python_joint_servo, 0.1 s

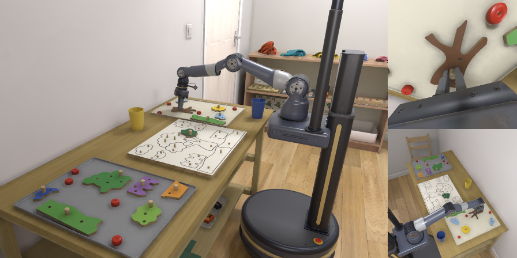R joints 1 80 21 6 75 -53, 757 15 851, 8 10 -99, -77 63 0, 15. Torso joints 514. Base. Camera -90 1579 1449, 40 -83 -39, -90 -43 1
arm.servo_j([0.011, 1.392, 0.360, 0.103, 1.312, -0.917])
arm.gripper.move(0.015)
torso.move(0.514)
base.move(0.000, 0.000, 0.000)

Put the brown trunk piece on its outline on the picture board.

arm.servo_j([0.011, 1.390, 0.360, 0.103, 1.315, -0.916])
arm.gripper.move(0.000)
